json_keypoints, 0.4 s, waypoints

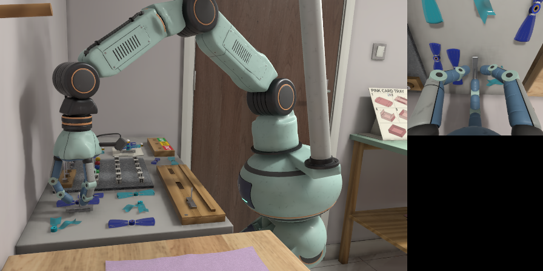R 492 309 35, 1 0 -100, 34 94 0, 23, tips 0 -20 146, 17 10 146, -17 10 146. Base. Camera 333 1022 314, -15 -97 -19, -99 14 4
{"arm": {"points": [491.7, 308.6, 154.6, 485.0, 288.6, 34.5, 499.5, 329.4, 34.7], "thumb": [0.0, -19.8, 146.5], "index": [17.0, 9.8, 146.4], "middle": [-17.0, 9.7, 146.4]}, "base": [0.0, 0.0, 0.000]}

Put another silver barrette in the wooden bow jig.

{"arm": {"points": [491.6, 308.4, 154.4, 487.2, 294.6, 34.4, 497.3, 323.0, 34.5], "thumb": [0.0, -11.4, 146.5], "index": [10.8, 6.6, 146.5], "middle": [-10.8, 5.6, 146.6]}, "base": [-0.2, 0.0, 0.000]}
